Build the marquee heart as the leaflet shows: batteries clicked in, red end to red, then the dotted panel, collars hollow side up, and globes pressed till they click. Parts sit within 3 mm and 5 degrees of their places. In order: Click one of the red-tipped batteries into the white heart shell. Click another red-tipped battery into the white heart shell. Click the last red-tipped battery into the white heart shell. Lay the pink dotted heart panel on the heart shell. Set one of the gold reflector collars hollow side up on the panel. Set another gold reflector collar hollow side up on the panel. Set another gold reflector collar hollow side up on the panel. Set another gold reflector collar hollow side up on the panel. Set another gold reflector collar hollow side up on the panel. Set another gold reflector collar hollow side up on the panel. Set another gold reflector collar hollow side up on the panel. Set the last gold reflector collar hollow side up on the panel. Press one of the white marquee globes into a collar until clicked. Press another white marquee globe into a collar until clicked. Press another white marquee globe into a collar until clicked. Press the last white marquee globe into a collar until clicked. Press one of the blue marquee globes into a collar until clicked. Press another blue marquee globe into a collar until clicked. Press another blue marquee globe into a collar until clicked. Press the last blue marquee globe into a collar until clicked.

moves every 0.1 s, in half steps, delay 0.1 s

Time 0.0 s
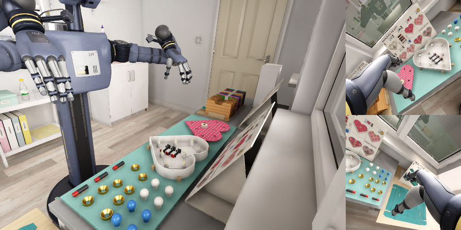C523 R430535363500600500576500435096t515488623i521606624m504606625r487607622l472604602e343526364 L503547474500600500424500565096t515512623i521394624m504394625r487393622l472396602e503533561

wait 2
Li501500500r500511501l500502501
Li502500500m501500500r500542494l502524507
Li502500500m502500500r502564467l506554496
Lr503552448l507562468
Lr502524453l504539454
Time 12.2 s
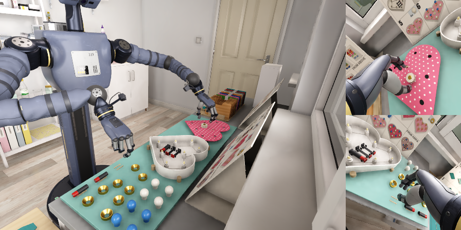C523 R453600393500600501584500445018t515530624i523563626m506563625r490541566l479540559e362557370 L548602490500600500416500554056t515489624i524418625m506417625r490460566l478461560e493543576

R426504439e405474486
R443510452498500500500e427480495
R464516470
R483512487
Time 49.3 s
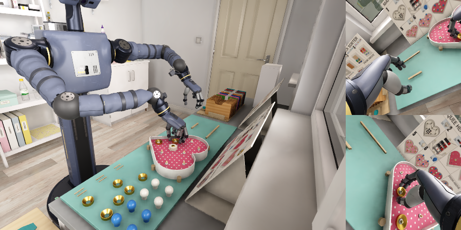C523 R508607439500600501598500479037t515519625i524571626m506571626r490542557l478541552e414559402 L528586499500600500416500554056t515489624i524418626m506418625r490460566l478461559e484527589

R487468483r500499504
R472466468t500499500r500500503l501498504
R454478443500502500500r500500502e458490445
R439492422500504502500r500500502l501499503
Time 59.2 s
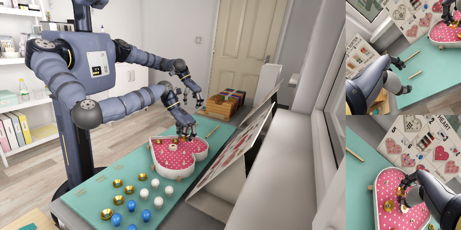C523 R522600437500600500589500454023t515525624i524564626m506563625r490542556l478542551e439560392 L529586500500600500416500554056t515489624i524418626m506418625r490460566l478461559e484548589

R532504534r500501500
R519508519
R511508509t501508498i499494498m500498499
R504506504
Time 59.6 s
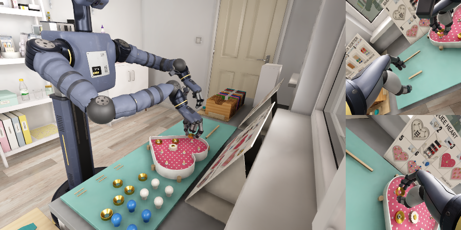C523 R526602441500600500589500453024t514524624i524563626m506563625r490543556l478542551e443560398 L528586499500600500416500554056t515489624i524418626m506418625r490460566l478461559e484548589

hold
hold
hold
R498500500502500500500
hold
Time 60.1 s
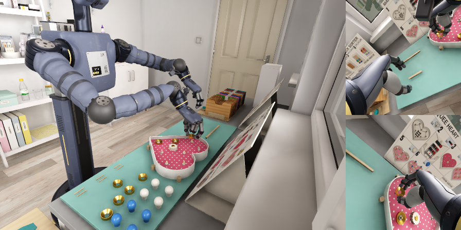C523 R526602441500600500589500453024t514524624i524563626m506563625r490543556l478542551e443560398 L528586500500600500416500554056t515489624i524418626m506418625r490460566l478461559e484548589

R500500500
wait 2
R502512500
R504526500
R502526500
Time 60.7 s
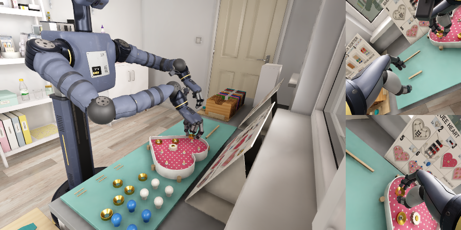C523 R526605441500600501589500454024t514524624i524563626m506563625r490543556l478542551e443562399 L528586500500600500416500554056t515489624i524418626m506418625r490460566l478461559e484548589

R502518500
R500514500
R500510500
R500506500
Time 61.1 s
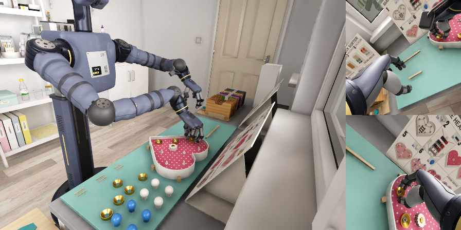C523 R526608441500600500589500454024t514524624i524563626m506563625r490543556l478542551e442563400 L528586500500600500416500554056t515489624i524418626m506418625r490460566l478461559e484548589

hold
hold
R498500500t501505499i499497499
R498498500t501500500i501500500m500500501
Rt500498500i500501500m500502500
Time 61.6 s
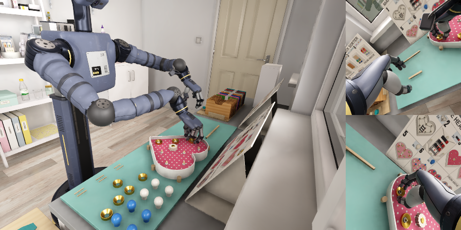C523 R526608441500600500589500454024t514524624i524563625m506563625r490543556l478542551e442563400 L528586500500600500416500554056t515489624i524418626m506418625r490460566l478461559e484548589

R500498500t500497500i500503500m500503500
Rt500496500i499504500m500504500
R500496500t500493500i500511500m500510500r500499502l500499501e504490498
R500488500t500489500i500515500m500515500r500500504l501497503
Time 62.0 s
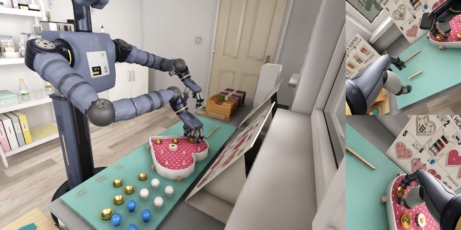C523 R526608441500600500589500454034t514519624i524569626m506568625r490543556l478541551e442562399 L528586500500600500416500554056t515489624i524418626m506418625r490460566l478461559e484548589

R498478496t500493500m500513500r500499505l501498505
R489468485r500497505
R476464468500498500500r500497504
R454478443500492500500r500498503l500501503
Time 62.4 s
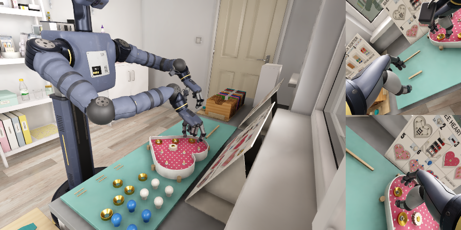C523 R525602439500600500589500454054t514512624i524581626m506581625r490541562l478539555e441560395 L529586500500600500416500554056t515489624i524418626m506418625r490460566l478461559e484548589

R439492424500484500500r500500502
R432498416500478502500r500500502l500500502e420492409
R432500416500474502500l500500501e412484412
R432500416500472500500r500500502l500500501e403482420
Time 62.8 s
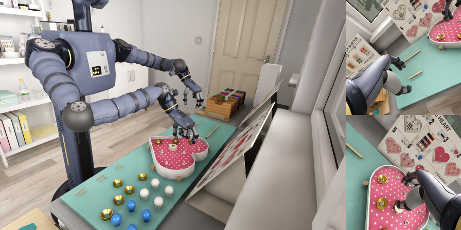C523 R510600420500600500595500468054t514512624i524581625m506581625r490540565l478540558e424559376 L528586499500600500416500554056t515489624i524418626m506418625r490460566l478461559e484548589

R432500416500472500500l501500501e397478429
R432500416500472500500e398472439
R432500416500472502500
R432500416500472502500l500499501
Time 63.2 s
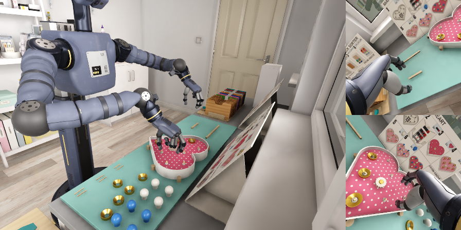C523 R495600402500600500599500489054t514512624i524581625m506581625r490540566l479540559e402553362 L528586499500600500416500554056t515489624i524418626m506418625r490460566l478461559e484548590

R432500416502472500500
R432500416502472500500
R432500414500474500500
R434502416500474500500
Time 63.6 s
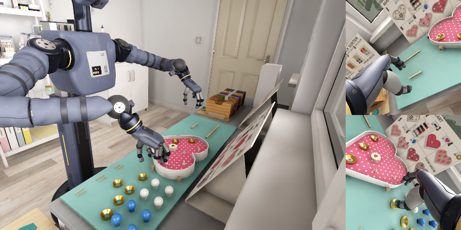C523 R482600385500600500600500508054t514512624i524581625m506581625r490540567l479539560e380544356 L528586500500600500416500554056t515489624i524418626m506418625r490460566l478461559e484548590

R437506422500472500500
R454518443500474500500
R476528468500480500500
R491520487500488502500
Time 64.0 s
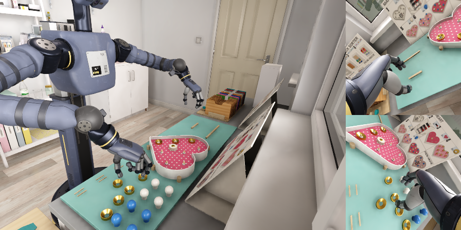C523 R470604370501600500596499528054t514512624i524581625m506581625r490540567l479539560e370540355 L528586500500600500416500554056t515489624i524418626m506418625r490460566l478461559e484548590

R498508496
hold
hold
hold
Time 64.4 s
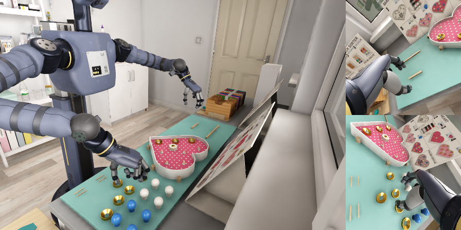C523 R470605370500600500595500530054t514512624i524581625m506581625r490540567l479539560e370540355 L528586500500600500416500554056t515489624i524418626m506418625r490460566l478461559e484548589

hold
hold
R500516500t501506500i500495500m500495500
R500534500
R500540500i500495500m500495500
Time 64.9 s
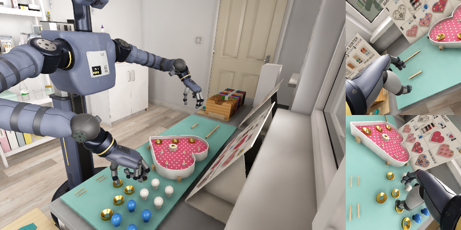C523 R470607370500600500595500530049t515514624i524579626m506579625r490540567l479539560e371541355 L528586500500600500416500554056t515489624i524418626m506418625r490460566l478461559e484548589

R500536500t500504500i500495500m500495500
R500524500t500503500i500494500m500495500
R500514500t500503500i500495500m500495500
R500506500t500504500i500494500m500495500
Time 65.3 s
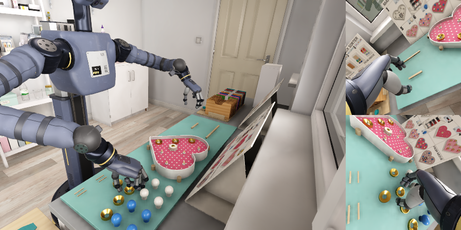C523 R470614369500600500595500530038t515519624i524572626m506572625r490540567l479539560e372544356 L528586499500600500416500554056t515489624i524418626m506418625r490460566l478461559e484548589

Rt500504500i500494500m500496500
Rt500504500i500494500m500495500
Rt500504500i500494500m500496500
Rt500504500i500494500m500496500
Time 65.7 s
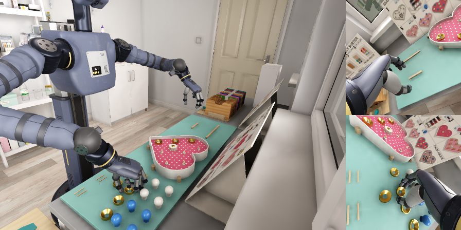C523 R470614370500600500595500530027t515524624i524565626m506566625r490540567l479539560e372544356 L528586500500600500416500554056t515489624i524418626m506418625r490460566l478461559e484548589

Rt500499500i500498499m500495500
Rt500501500i499497499m500499500
Rt500506499i499496499m500499499r500501499l500500499
R500492500t501512498i499494499m500498499r500500497l501500497
R500480500t501510498i499495499m500498499
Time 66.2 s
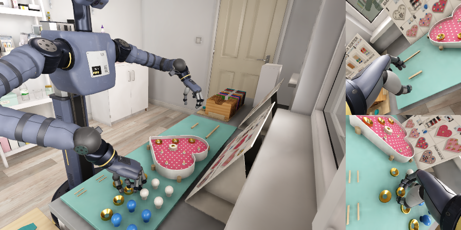C523 R470614370500600500595500530025t515523625i524564626m506564625r490540566l478539559e372543356 L528586500500600500416500554056t515489624i524418626m506418625r490460566l478461559e484548589

R502462500t501510498i499494498m500497499r500500497l501501497
R506450506r500500497l501500497e500482496
R526444526500494500500r500500497e520486495
R551448547500486500500r500500497l500500498
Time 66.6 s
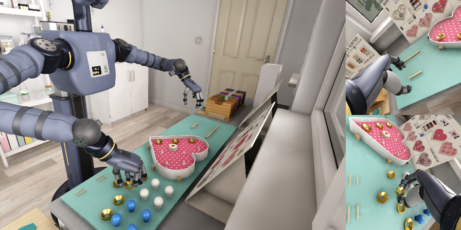C523 R471606371500600500595500530024t515525624i524564626m506564625r490540562l479539556e373540355 L528586499500600500416500554056t515489624i524418626m506418625r490460566l478461559e484548589

R568468562500480500500r500500497l500500498
R577490567500478500500
R579500569500478500500i499494499r500501498l500501498
R579500571500478500500
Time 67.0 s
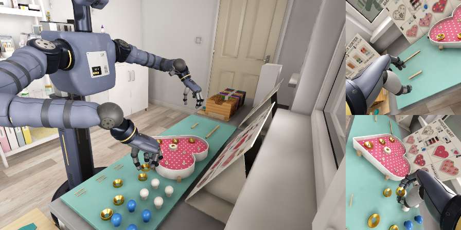C523 R489600386500600500589500546024t515525624i524564626m506564625r490540559l479539553e391546357 L528586500500600500416500554056t515489624i524418626m506418625r490460566l478461559e484548589

R577500571500478500500
R579498571500478500500t501510498i499493498m500496499r499501499l500501499
R579500571500478500500t501511498e595508540
R577500571500478498500t501512497i499492497m500495498r500501499l500501499
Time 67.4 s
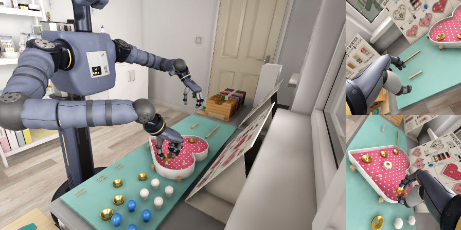C523 R506600402499600500579501561024t515525624i524564626m506564625r490541557l478541552e412550365 L528586500500600500416500554056t515489624i524418626m506418625r490460566l478461559e484548589

R577498571500478498500t501513497i499492498r500501499l500501499
R577498571500478500500
R577500569500478498500i499493498r500501499
R570500566500476498500
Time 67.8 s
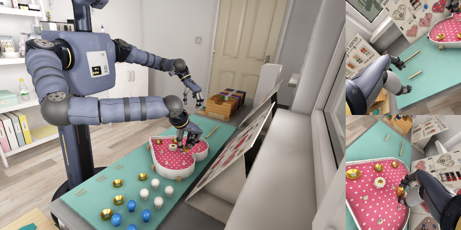C523 R521600416499600500569500572024t515525624i524563626m506563625r490542557l478542551e432551379 L528586500500600500416500554056t515489624i524418626m506418625r490460566l478461559e484548589

R553502551500478500500
R536504532500478498500
R521508517500480498500
R511510509500484498500
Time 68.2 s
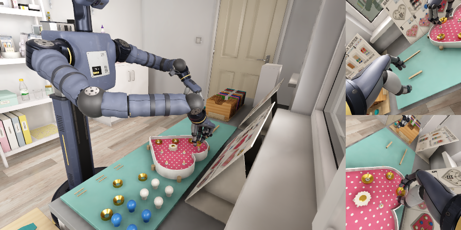C523 R532601426500600500554500584024t515525624i524563626m506563625r490542556l478542551e444550392 L528586500500600500416500554056t515489624i524418626m506418625r490460566l478461559e484548589

R504506504t502511498m500497499
R500502502t501509498i499494499m500498499
hold
hold
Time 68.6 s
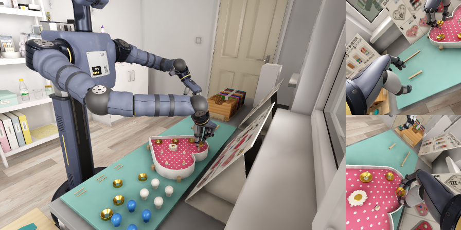C523 R532602427500600500551500586024t515525624i525564626m506564625r490542556l478542551e445550393 L528586500500600500416500554056t515489624i524418626m506418625r490460566l478461559e484548589

hold
hold
hold
R500514500
R502526500
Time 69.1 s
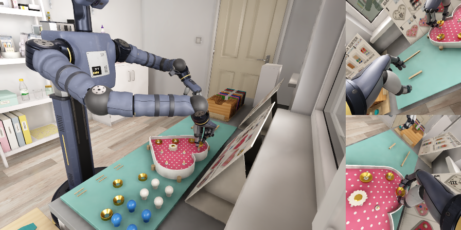C523 R532602427500600500551500586024t515525624i525564626m506564625r490542556l478542551e445551394 L528586500500600500416500554056t515489624i524418626m506418625r490460566l478461559e484548589

R502526500
R500518500
R500514500
R500510500
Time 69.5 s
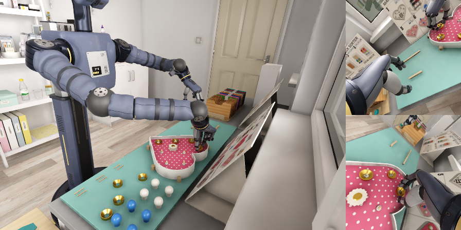C523 R533608427500600500551500586024t515525624i525564626m506564625r490542556l478542551e445553395 L528586500500600500416500554056t515489624i524418626m506418625r490460566l478461559e484548589

hold
Rt502510498m500496499
Rt503512498i498493498
Rt503513497
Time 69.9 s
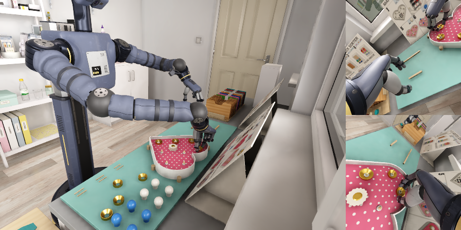C523 R533608427500600500552499586024t515524624i524563626m506564625r490542556l478542551e445553396 L528586500500600500416500554056t515489624i524418626m506418625r490460566l478461559e484548589

Rt502510498i499494498
Rt500503499i500498499m500499499
R500500500t499499500i501501500m500501500
Rt499498500i500502500m500503500
